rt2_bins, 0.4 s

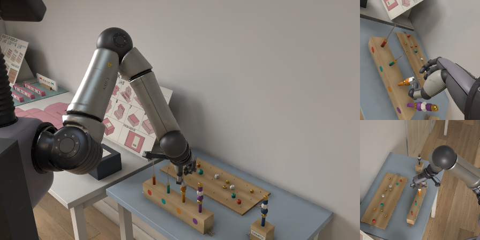R 319 -371 130, 2 -1 -100, 98 -22 2, 17, tips 14 17 91, 15 58 91, 5 36 60, -8 34 53. Base. Camera -625 -527 764, 90 16 -41, 17 -99 -1

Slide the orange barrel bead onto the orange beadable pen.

0 179 128 154 128 128 93 199 128 128 128 128 128 128 128 128 129 128 128 129 128 128 128
